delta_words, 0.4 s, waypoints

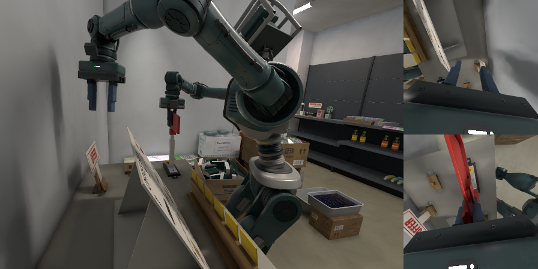R -136 141 874, 0 100 -2, 93 1 37, 10. L -283 51 534, -1 99 -11, -100 0 5, 44. Base. Camera 377, 1 20 98, 100 -7 0

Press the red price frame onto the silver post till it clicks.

R down 10 near 1 tipaway 0 close 10 L right 0 B500500500
